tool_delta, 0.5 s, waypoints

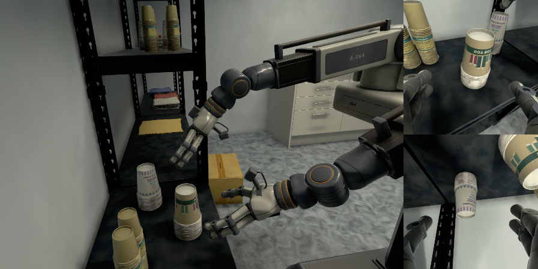R -74 291 623, -65 76 -3, 4 0 -100, 111, tips 0 -65 146, 12 64 147, -12 64 147. L 33 382 470, -83 47 30, 32 -3 95, 111, tips 0 65 146, 12 -63 147, -12 -63 147. Camera 482, -1 36 93, 100 3 0

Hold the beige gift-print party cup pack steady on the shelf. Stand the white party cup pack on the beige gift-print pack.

R502487545500495500500t500500499i500500500m500500500 L488509515497515505501t500499500i500500500m500500500
